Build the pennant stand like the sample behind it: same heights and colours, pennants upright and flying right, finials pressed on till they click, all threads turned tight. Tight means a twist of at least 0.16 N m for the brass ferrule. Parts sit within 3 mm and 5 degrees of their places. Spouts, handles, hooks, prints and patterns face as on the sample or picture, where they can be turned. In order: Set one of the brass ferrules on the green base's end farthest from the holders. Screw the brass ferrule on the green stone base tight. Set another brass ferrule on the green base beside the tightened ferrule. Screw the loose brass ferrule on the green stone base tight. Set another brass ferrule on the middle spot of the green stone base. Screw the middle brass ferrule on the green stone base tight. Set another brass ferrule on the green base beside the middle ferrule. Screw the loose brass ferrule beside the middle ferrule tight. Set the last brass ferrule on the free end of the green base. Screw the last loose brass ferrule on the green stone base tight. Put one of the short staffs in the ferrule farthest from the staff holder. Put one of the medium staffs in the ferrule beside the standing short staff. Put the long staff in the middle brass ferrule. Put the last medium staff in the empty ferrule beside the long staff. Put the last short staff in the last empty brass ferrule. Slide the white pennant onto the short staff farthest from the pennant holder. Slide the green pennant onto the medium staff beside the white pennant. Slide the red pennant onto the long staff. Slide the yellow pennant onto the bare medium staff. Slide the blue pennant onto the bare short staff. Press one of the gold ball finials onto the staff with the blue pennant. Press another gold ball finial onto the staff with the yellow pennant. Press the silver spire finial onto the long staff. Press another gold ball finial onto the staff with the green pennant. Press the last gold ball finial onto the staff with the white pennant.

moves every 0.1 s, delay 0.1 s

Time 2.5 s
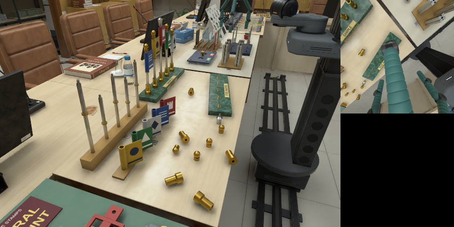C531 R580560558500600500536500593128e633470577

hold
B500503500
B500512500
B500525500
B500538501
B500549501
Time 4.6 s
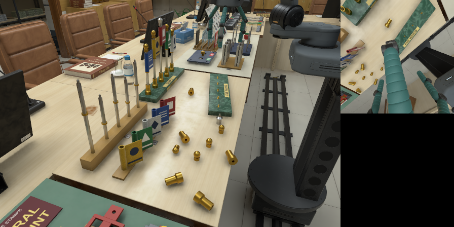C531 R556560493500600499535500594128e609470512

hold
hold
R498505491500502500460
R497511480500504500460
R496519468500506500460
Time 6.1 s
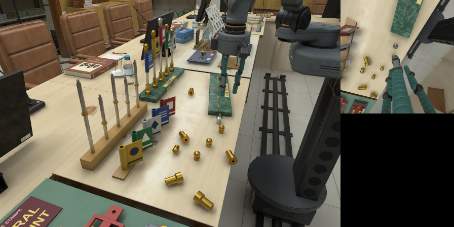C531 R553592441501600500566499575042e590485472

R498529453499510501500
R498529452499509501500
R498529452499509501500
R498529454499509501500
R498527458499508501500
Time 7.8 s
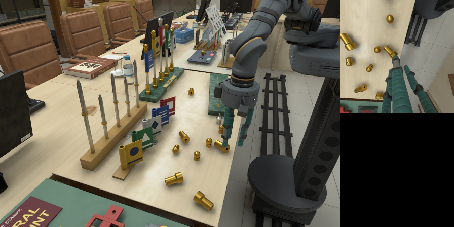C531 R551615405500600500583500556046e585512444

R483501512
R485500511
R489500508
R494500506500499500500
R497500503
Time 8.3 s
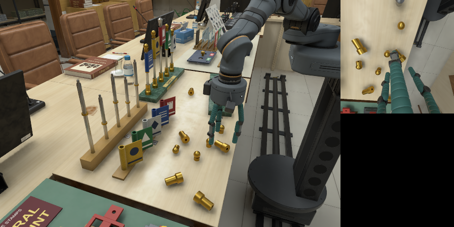C531 R544615411500600500582500557074e581514448

hold
hold
hold
R500502500
R500504500
R500505500
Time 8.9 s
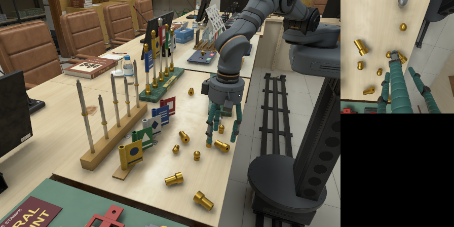C531 R543615411500600500581500558074e580514448

R500505500
R500504500
R500505500
R500505500
R500505500500499500500
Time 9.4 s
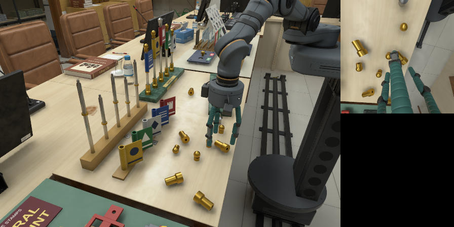C531 R543618411500600500581500558074e580516447

R500505500
R500505500
R499505500
R499505500
R500505500
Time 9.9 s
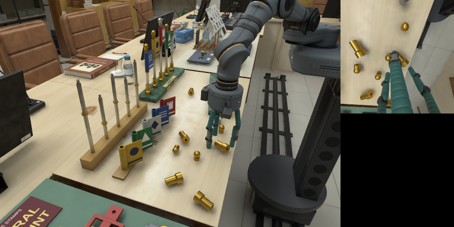C531 R543621411500600500581500559074e580517447

R500506500
R501506500
R500506500
R500505500
R500505500
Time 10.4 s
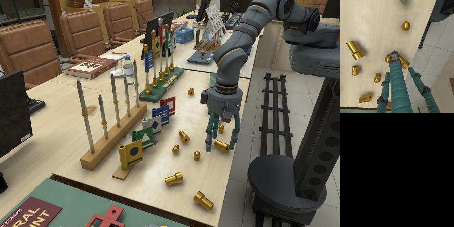C531 R543624411500600500581500559074e579519446

R500505500
R500506500
R500506500
R500505500
R500505500
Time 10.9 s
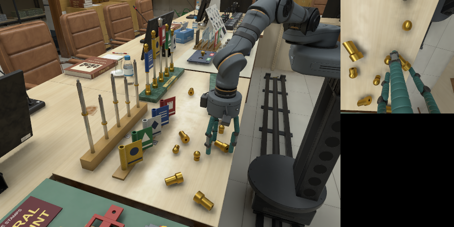C531 R543627411500600500581500559074e579521446

R500505500
R500504500
R500502500
hold
hold
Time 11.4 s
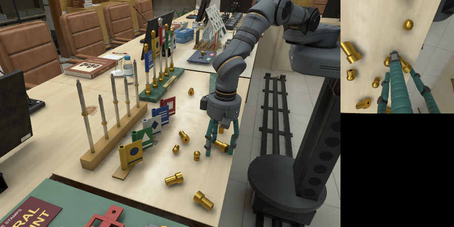C531 R543629411500600500581500559074e578523446

R500500500500500500483
hold
hold
hold
hold
hold
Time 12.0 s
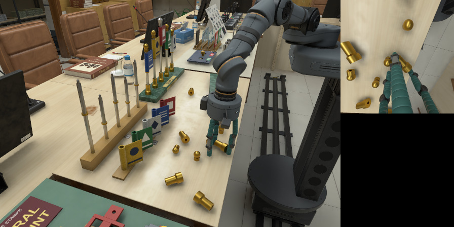C531 R543629411500600500581500559061e578523446

hold
hold
R500500500500500500505
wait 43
R500491500500500500490
R499481502
R496474508
R492474518
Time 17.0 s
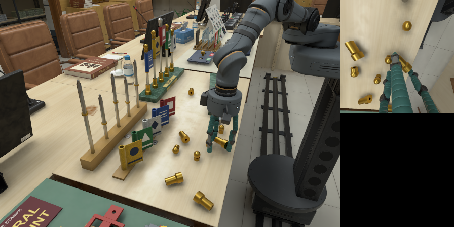C531 R543624412500600500581500559061e579520447

R485484533
R480496545
R477503551
R477503551
R478502550
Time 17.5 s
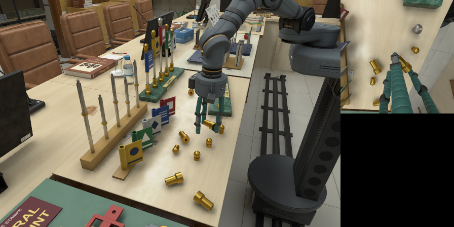C531 R532619435500600500581500559061e572511463

R479502549
R479504547
R481507542
R488512526
R495515511
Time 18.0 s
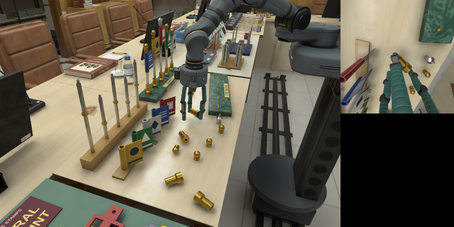C531 R523622457500600499581500559061e566511476

R499511502
R500505500
hold
hold
hold
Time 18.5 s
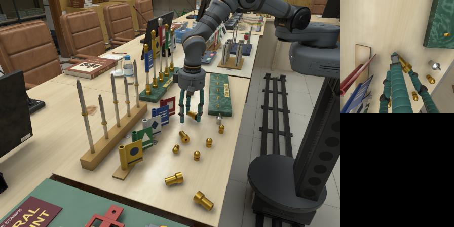C531 R522626458500600500581500559061e564514477

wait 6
R500501500
R500502500
R500503500
R500503500
R500503500
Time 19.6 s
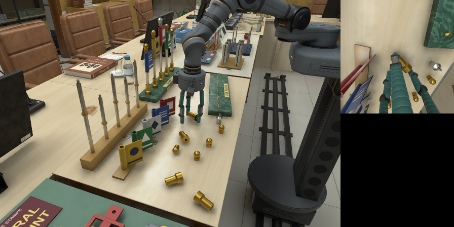C531 R522627458500600500581500559061e563515477

R500503500
R500503500
R500503500
R500503499
R500500500
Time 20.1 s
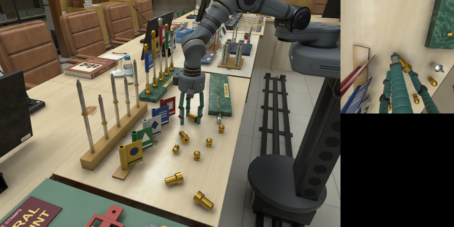C531 R522629458500600500581500559061e563517477

hold
hold
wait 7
R500500500500500500510
R500500500500500500509
hold
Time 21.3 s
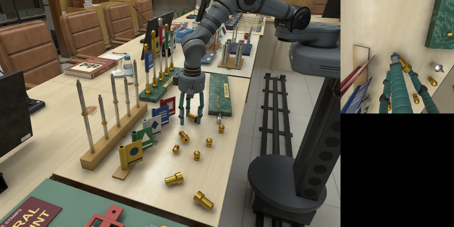C531 R522629458500600500581500559066e563516477

hold
hold
hold
hold
R500492500
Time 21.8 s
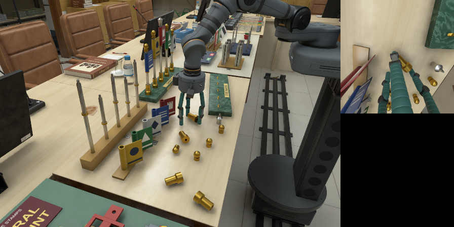C531 R522629458500600500581500559070e563516477

R500483500
R501471500
R501466501500498500472
R500474504501493500500
R500488508501488500500
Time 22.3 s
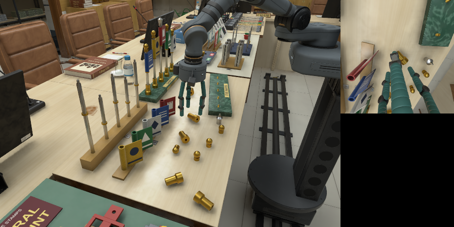C531 R522616458499600500579501561068e566509478

R500497509500485499500
R500500510500484499500
R500500509500483500500
R500500509500483500500
R500500509500484500500
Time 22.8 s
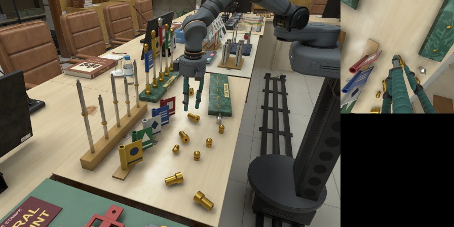C531 R523615464499600500556500583042e566506482

R500501509500486500500
R500500507500489500500
R500500504500492500500
R500500502500496500500
R500500501500498500500
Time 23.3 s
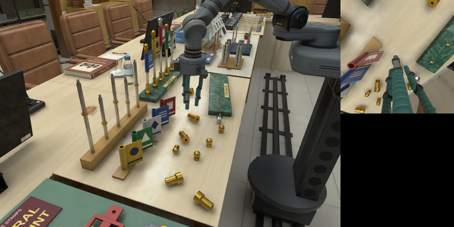C531 R523615467499600500540500592042e566505485

R500500501
hold
hold
hold
R500505500501501499500
R500511500
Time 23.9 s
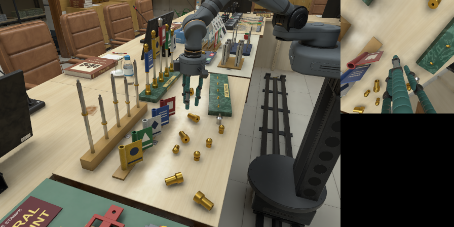C531 R523615467500600500540500592042e566506485

R500518499
R500523499500501500500
R500522500
R499519500
R500514500
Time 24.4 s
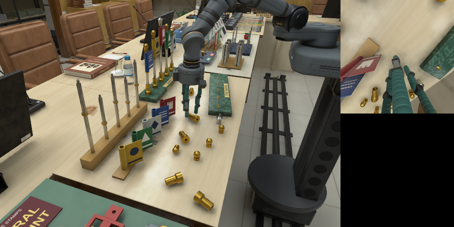C531 R522625467501600501541499591042e563512483

R500510500
hold
R500501499
hold
R500501500500500500484
hold
